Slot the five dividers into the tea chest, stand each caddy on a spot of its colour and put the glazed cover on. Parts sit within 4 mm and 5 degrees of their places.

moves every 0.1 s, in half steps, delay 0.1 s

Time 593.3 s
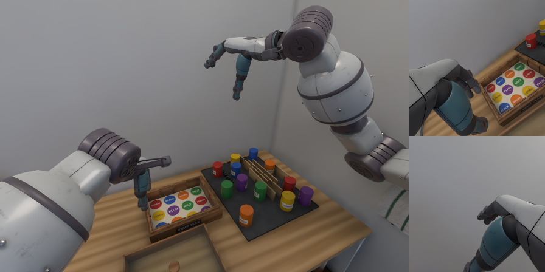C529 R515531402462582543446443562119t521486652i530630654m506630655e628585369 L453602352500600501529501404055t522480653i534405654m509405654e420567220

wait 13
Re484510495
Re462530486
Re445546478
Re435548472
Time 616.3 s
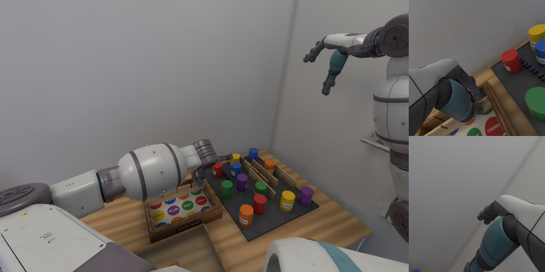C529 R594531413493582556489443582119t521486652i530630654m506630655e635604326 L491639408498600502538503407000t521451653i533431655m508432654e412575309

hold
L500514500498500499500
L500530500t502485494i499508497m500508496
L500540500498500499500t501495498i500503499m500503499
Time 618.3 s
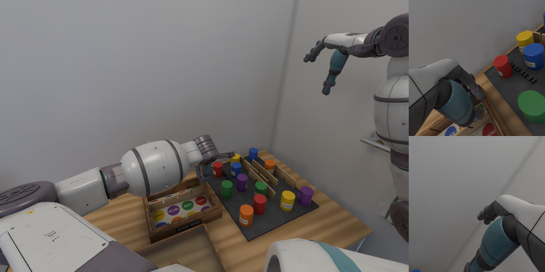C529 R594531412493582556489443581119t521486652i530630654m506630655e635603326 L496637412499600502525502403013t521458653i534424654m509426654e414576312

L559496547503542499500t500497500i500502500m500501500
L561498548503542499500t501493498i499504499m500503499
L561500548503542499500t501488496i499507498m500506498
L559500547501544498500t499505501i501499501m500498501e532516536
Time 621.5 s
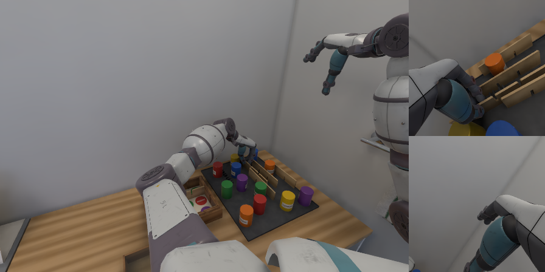C529 R594531413493582556489443582119t521486652i530630654m506630655e635604326 L551649458505600503409506459003t522454653i534430655m509430655e467598352

Lt501492497i499504498m500503498
Lt502484494i498507496m499506496
Lt502478492i498510496m499508496
L500488500m499508496
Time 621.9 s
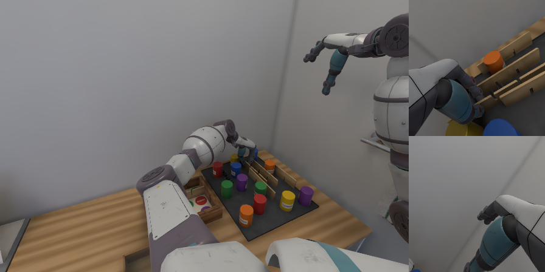C529 R594531413493582556489443581119t521486652i530630654m506630655e635604326 L551651458505600503409506459001t522453653i534432655m509432654e468598352

L500466500i498510496
L502438501
L502414501e488462509
L496410495500496500500e480460507
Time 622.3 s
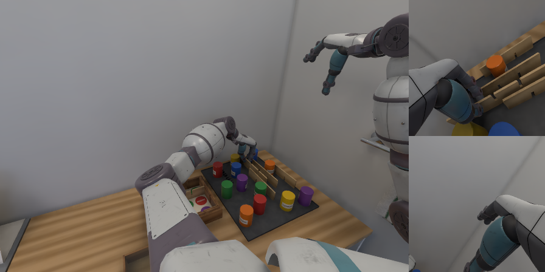C529 R594531413493582556489443582119t521486652i530630654m506630655e635604326 L552645458505600503409506459000t521452653i534432654m509432654e467596352

L487418490500494500500e470464500
L471444475498486499500
L450464458498476499500
L432484441500466500500
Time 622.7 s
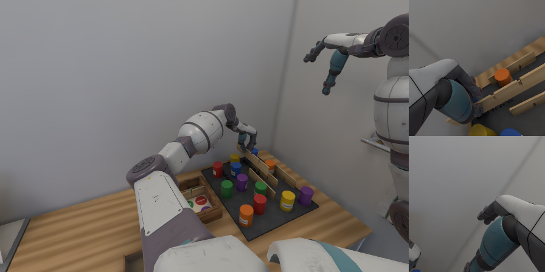C529 R594531413493582556489443581119t521486652i530630654m506630655e635604326 L549629455505600504411506455000t521452653i534432654m509432654e461589352

L423494432500462500500
L419500427498460499500
L419502427498460499500e400472426
L418502429498460499500e405464424
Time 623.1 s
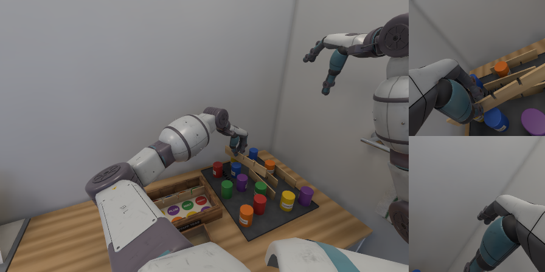C529 R594531412493582556489443581119t521486652i530630654m506630655e635604326 L535627443504600505425506434000t521452653i534432654m509432654e440587339

L420500430497460501500e414460424
L418502429497460501500
L418500429497460501500
L418502429498460499500
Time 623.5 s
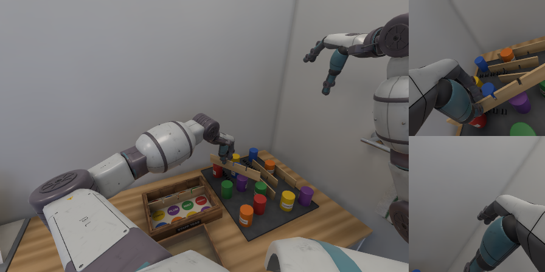C529 R594531413493582556489443581119t521486652i530630654m506630655e635603326 L519627428502600505446506416000t521452653i534432654m509432654e422579323

L419500427498458499500
L419502427499458502500
L418502429499460502500
L420500430497460501500
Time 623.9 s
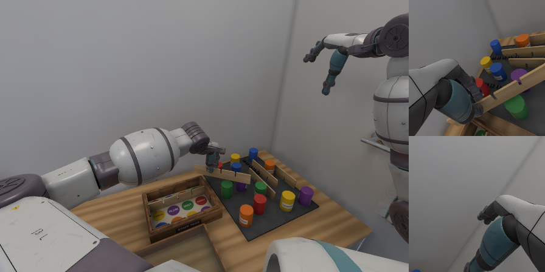C529 R594531413493582556489443581119t521486652i530630654m506630655e635604326 L503627413501600506472506404000t521452653i534432654m509432654e410568307

L420500430498458499500
L420500430497458501500
L418502429497460501500
L418500429497460501500e480432436
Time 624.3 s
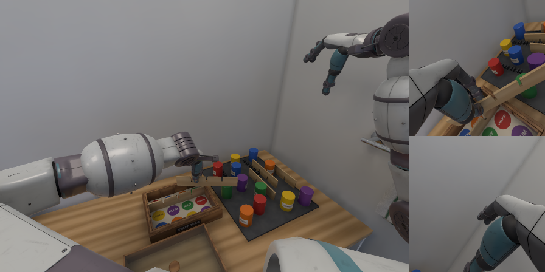C529 R594531413493582556489443581119t521486652i530630654m506630655e635604326 L487628399500600505500505400000t521452653i534432654m509432654e402553293

L420502430499460502500
L426504436500462500500
L435512443498468499500
L453520458497476501500
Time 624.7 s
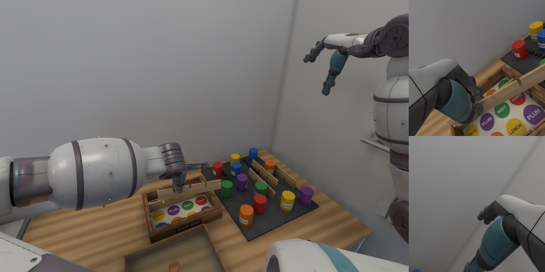C529 R594531412493582556489443581119t521486652i530630654m506630655e635604327 L471628385499600505527505404000t521452653i534432654m509432654e399540280

L474526476497486501500
L490522492
L496514500
hold
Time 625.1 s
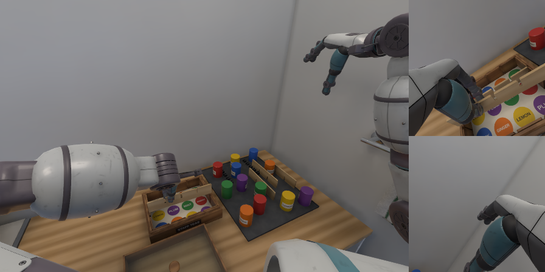C529 R594531412493582556489443581119t521486652i530630654m506630655e635604327 L465632379499600504538504408000t521452653i534432654m509432654e399535277

hold
L501498498
hold
hold
